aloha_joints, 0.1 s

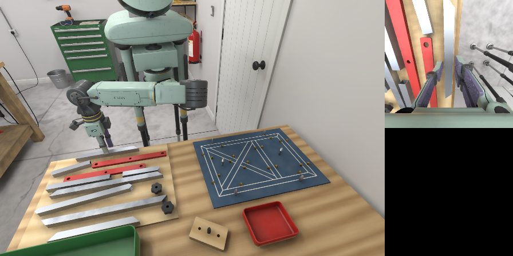R joints -19 109 76 125 67 91 -15, 476 -273 904, 0 0 -100, -100 5 0, 26. Torso joints 590. Base. Camera 1090 -77 1428, -75 21 -63, 28 96 -2
[-0.333, 1.897, 1.319, 2.178, 1.166, 1.584, -0.266, 0.22, 0.590, 0.000, 0.000, 0.000]

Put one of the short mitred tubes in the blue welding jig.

[-0.333, 1.882, 1.351, 2.197, 1.198, 1.560, -0.273, 0.22, 0.590, 0.000, 0.000, 0.000]
